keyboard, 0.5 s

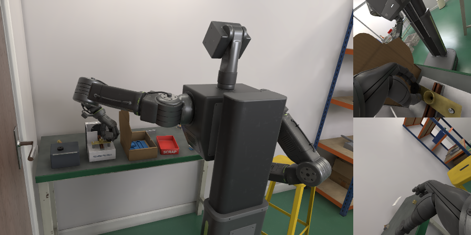R 334 564 1223, -64 -5 76, 77 -4 64, 81, tips 13 -10 103, 18 89 104, 3 90 105, -11 90 102, -24 88 86. L -288 553 1156, 0 100 0, -99 0 14, 28, tips 13 -19 105, 20 -60 105, 6 -60 105, -8 -34 55, -18 -32 49. Base. Camera 653, 3 34 94, 100 -8 0

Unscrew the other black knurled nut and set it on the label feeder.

L> a1 q3 x10 thumb 0 -5 0 index 0 4 0 middle 0 4 0
